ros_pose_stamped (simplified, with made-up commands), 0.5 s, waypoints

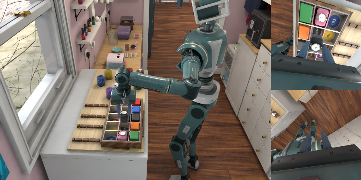R 290 -250 426, 1 0 -100, -1 -100 0, 30. L 228 657 128, 0 -1 -100, 91 42 0, 39. Base. Camera -217 1388 843, 38 -73 -56, -89 -47 0
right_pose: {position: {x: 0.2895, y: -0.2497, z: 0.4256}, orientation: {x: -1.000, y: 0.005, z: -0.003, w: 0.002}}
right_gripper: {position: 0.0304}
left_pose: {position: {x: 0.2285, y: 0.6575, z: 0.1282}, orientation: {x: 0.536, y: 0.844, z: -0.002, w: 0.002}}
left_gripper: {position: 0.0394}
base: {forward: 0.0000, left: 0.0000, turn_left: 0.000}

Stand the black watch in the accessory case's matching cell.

right_pose: {position: {x: 0.2894, y: -0.2502, z: 0.4256}, orientation: {x: -1.000, y: 0.005, z: -0.003, w: 0.002}}
left_pose: {position: {x: 0.2250, y: 0.6684, z: 0.1218}, orientation: {x: 0.537, y: 0.844, z: 0.001, w: 0.000}}
left_gripper: {position: 0.0345}
base: {forward: -0.0001, left: 0.0002, turn_left: 0.000}
